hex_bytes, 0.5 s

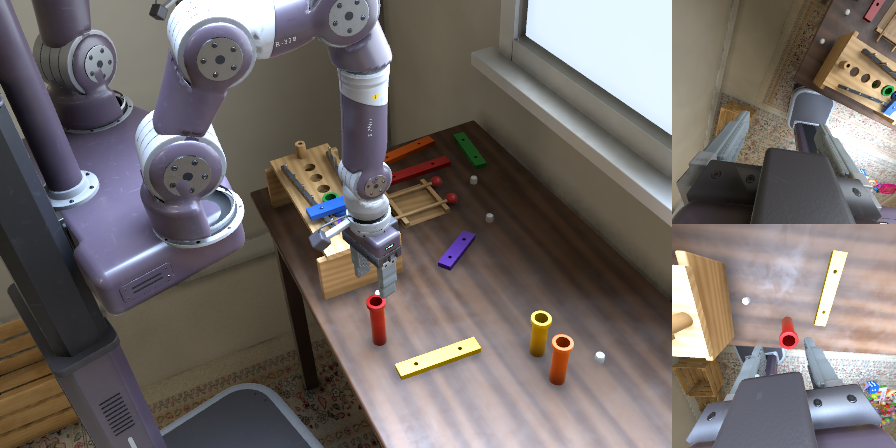R -21 869 861, 0 100 1, 60 1 -80, 56. L -331 679 1346, 0 100 0, 60 0 -80, 94. Base. Camera 1743, -7 65 76, 100 10 0

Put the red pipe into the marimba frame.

7C485783D7F87FC7E767D800800800800800800000800800800
